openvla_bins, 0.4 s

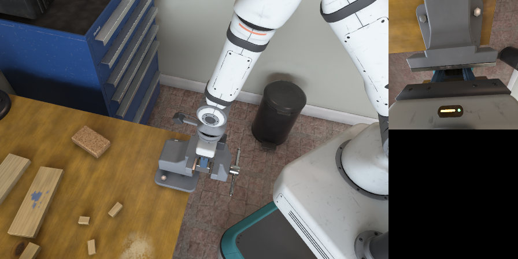R 33 80 854, -6 58 81, 24 -78 58, 40. Camera 823, 5 -58 -81

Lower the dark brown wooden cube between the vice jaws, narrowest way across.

128 128 128 128 128 128 127
